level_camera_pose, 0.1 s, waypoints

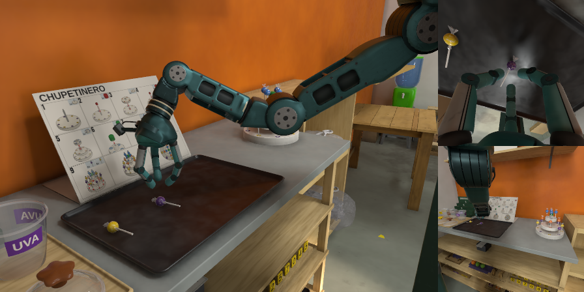R -146 341 745, 0 100 0, 66 0 75, 29, tips 0 -23 153, 20 11 153, -19 11 153. Base. Camera 1237, 0 33 94, 100 1 0
R464585436500600500566500575029t500500500i500500500m500500500 B500500500

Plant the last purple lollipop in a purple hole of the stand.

R464586436500600500566500575028
